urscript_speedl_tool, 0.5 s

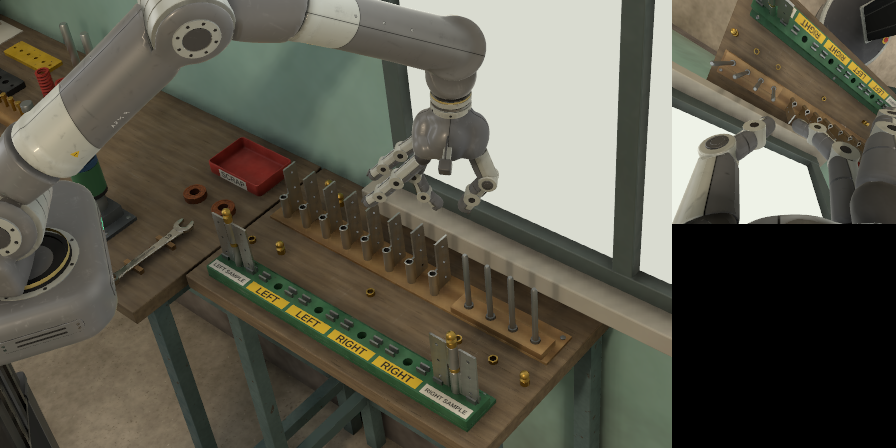R 23 1111 1311, -7 100 2, -97 -7 21, 22, tips 0 -24 176, 30 121 160, 0 21 178, -30 125 156. Camera 1365, -9 65 75, 99 14 0

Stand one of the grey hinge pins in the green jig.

speedl(in_tool([0.011, -0.038, 0.143, 0.00, 0.04, -0.47]), a=5)
rq_move(218)
set_thumb([0.000, 0.000, 0.000])
set_index([0.000, 0.000, 0.000])
set_middle([0.000, 0.000, 0.000])
set_ring([0.000, 0.000, 0.000])
